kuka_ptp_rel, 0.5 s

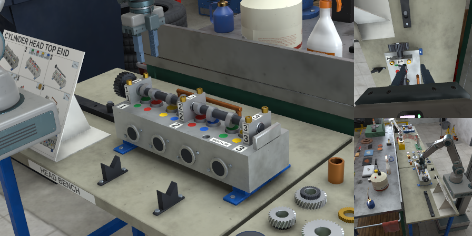R joints 9 20 -16 120 8 41 60, 448 -163 232, 0 -1 -100, 100 0 0, 40. Torso joints 601. Base. Camera -470 -1262 712, 61 67 -43, 71 -70 -9

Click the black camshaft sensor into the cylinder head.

PTP_REL {A1 -12.65, A2 0.22, A3 2.75, A4 7.92, A5 0.11, A6 -8.31, A7 14.50}
